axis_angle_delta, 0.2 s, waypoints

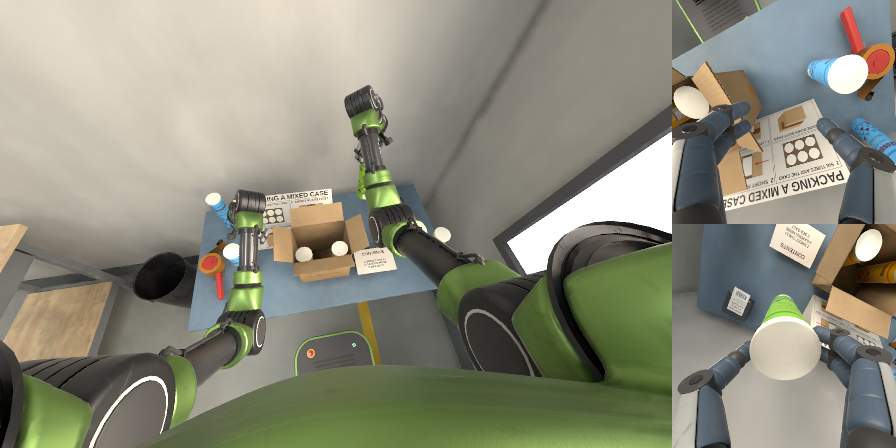R 717 -247 529, 1 0 -100, -47 88 0, 59, tips 0 -38 145, 12 38 146, -12 38 147. L 551 232 358, -5 1 -100, 48 88 -2, 73, tips 0 46 145, 12 -44 147, -12 -44 147. Base. Camera 103 -13 1113, 51 -9 -86, -17 -99 0

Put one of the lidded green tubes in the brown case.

right position: -1.7 4.2 3.9; rotation: -0.03 -0.15 0.99 9.6; gripper: 4.4; thumb: 0.0 1.3 -0.2; index: 0.0 -1.3 -0.2; middle: 0.0 -1.3 -0.2
left position: 0.9 6.0 -2.7; rotation: 0.07 -0.39 0.92 3.8; gripper: 7.4; thumb: 0.0 0.0 0.0; index: 0.0 0.0 0.0; middle: 0.0 -0.1 0.0
base: 0.0 0.0 0.0
